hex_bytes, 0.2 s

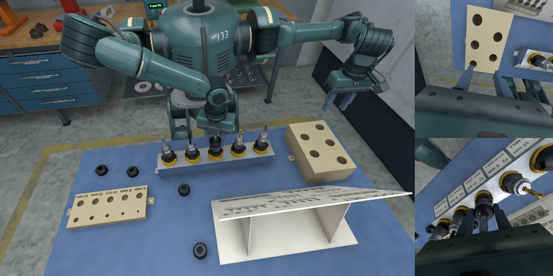R 13 544 442, 0 100 0, 97 0 -26, 41. L 398 453 502, 0 100 0, -100 0 -6, 46. Base. Camera 690, -2 77 64, 100 3 0

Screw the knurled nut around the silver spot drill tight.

7FE8087FE7F47F7AB0B9D80080080080080080095A800800800
